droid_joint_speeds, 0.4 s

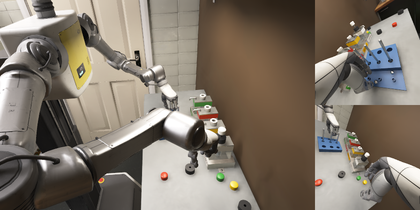R joints 30 82 -46 123 74 -41 4, 550 -343 1099, 0 0 -100, 71 71 0, 42, tips 14 21 134, 26 79 135, 7 80 136, -11 43 71. L joints 11 44 -43 120 35 -56 5, 485 177 924, 0 0 -100, -64 76 0, 21, tips 16 -32 134, 26 -69 135, 7 -69 135, -11 -44 72. Torso joints 923. Base. Camera 431 -769 1615, -1 82 -57, 100 -3 -7

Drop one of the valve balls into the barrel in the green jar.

[0.00, 0.00, 0.00, 0.00, 0.00, 0.00, 0.00, 0.59, 0.000, 0.000, 0.000, 0.000, 0.000, 0.000, 0.000, 0.000, 0.000, 0.000, 0.000, 0.000, -0.03, -0.06, -0.05, -0.16, -0.05, 0.12, -0.07, 0.80, 0.000, 0.000, 0.000, 0.000, 0.000, 0.000, 0.000, 0.000, 0.000, 0.000, 0.000, 0.000, 0.000, 0.000, 0.000, 0.000]
